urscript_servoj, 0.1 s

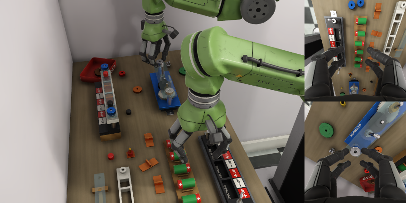R joints 17 -5 21 88 132 131 72, 437 -308 88, 0 0 -100, 73 69 0, 28, tips 19 -22 146, 18 22 146, -18 19 146, -18 -20 146. L joints -5 -22 50 82 125 142 -50, 426 165 150, 0 0 -100, 100 0 0, 55, tips 18 36 146, 18 -36 146, -18 -36 147, -18 36 146. Torso joints 834. Base. Camera 587 585 683, -11 -74 -66, -98 17 -3
servoj([0.3027, -0.0794, 0.3585, 1.5371, 2.3102, 2.2884, 1.2492]) # right
rq_move(198) # right
set_thumb([0.019, -0.022, 0.146]) # right
set_index([0.018, 0.022, 0.146]) # right
set_middle([-0.018, 0.019, 0.146]) # right
set_ring([-0.018, -0.020, 0.146]) # right
servoj([-0.0951, -0.3895, 0.8790, 1.4254, 2.1766, 2.4723, -0.8704]) # left
rq_move(143) # left
set_thumb([0.018, 0.036, 0.146]) # left
set_index([0.018, -0.036, 0.146]) # left
set_middle([-0.018, -0.036, 0.147]) # left
set_ring([-0.018, 0.036, 0.146]) # left
set_torso([0.834])
set_base([0.000, 0.000, 0.0000])

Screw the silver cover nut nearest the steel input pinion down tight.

servoj([0.2827, -0.0951, 0.4006, 1.5048, 2.3213, 2.2722, 0.8324]) # right
rq_move(199) # right
set_middle([-0.018, 0.021, 0.146]) # right
set_ring([-0.018, -0.021, 0.146]) # right
rq_move(142) # left
set_thumb([0.018, 0.035, 0.146]) # left
set_base([0.000, 0.000, -0.0003])
